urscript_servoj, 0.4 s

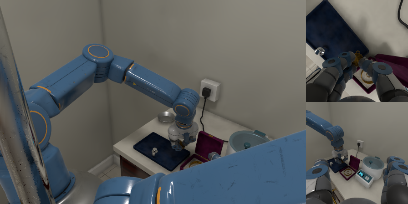R joints 54 29 10 141 93 67 -95, 395 -209 263, 75 66 -7, 66 -75 1, 115, tips 0 -72 116, 15 70 117, -15 70 117. L joints 21 75 52 97 79 -76 38, 526 57 85, 23 16 -96, 79 -61 8, 4, tips 0 15 116, 16 -12 119, -16 -12 118. Torso joints 291. Camera -118 -349 716, 65 56 -52, 65 -76 1
servoj([0.9340, 0.5041, 0.1788, 2.4593, 1.6187, 1.1732, -1.6653]) # right
rq_move(0) # right
set_thumb([0.000, -0.072, 0.116]) # right
set_index([0.015, 0.070, 0.117]) # right
set_middle([-0.015, 0.070, 0.117]) # right
servoj([0.3725, 1.3106, 0.9142, 1.6991, 1.3753, -1.3207, 0.6604]) # left
rq_move(246) # left
set_thumb([0.000, 0.015, 0.116]) # left
set_index([0.016, -0.012, 0.119]) # left
set_middle([-0.016, -0.012, 0.118]) # left
set_torso([0.291])

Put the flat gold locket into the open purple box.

servoj([0.9340, 0.5068, 0.1784, 2.4585, 1.6190, 1.1729, -1.6674]) # right
servoj([0.2920, 1.3286, 0.8853, 1.7514, 1.2857, -1.3193, 0.5379]) # left
rq_move(255) # left
set_thumb([0.000, 0.007, 0.112]) # left
set_index([0.015, -0.006, 0.115]) # left
set_middle([-0.015, -0.006, 0.115]) # left
